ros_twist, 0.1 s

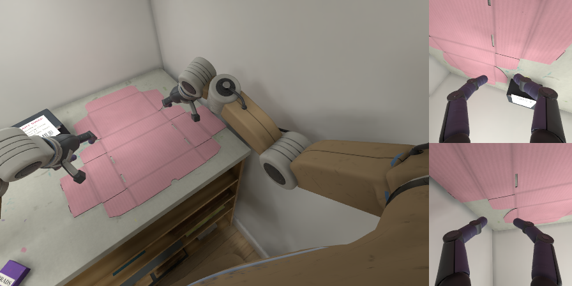R 622 -177 83, 62 5 -78, 4 99 10, 47, tips 0 -32 146, 0 31 147. L 556 131 91, 61 -14 -78, -22 91 -34, 47, tips 0 32 146, 0 -31 146. Base. Head -27 52. Camera 90 -34 555, 55 -28 -79, -46 -89 0

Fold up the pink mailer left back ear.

right_twist: {linear: {x: 0.088, y: -0.041, z: -0.102}, angular: {x: 0.00, y: 0.00, z: 0.00}}
right_gripper: {position: 0.048}
right_thumb: {thumb_x: 0.000, thumb_y: 0.000, thumb_z: 0.000}
right_index: {index_x: 0.000, index_y: 0.000, index_z: 0.000}
left_twist: {linear: {x: 0.064, y: 0.060, z: -0.093}, angular: {x: 0.00, y: 0.00, z: 0.00}}
left_gripper: {position: 0.047}
left_thumb: {thumb_x: 0.000, thumb_y: 0.000, thumb_z: 0.000}
left_index: {index_x: 0.000, index_y: 0.000, index_z: 0.000}
cmd_vel: {linear: {x: 0.000, y: 0.000}, angular: {z: 0.00}}
head: {pan: 0.00, tilt: 0.00}
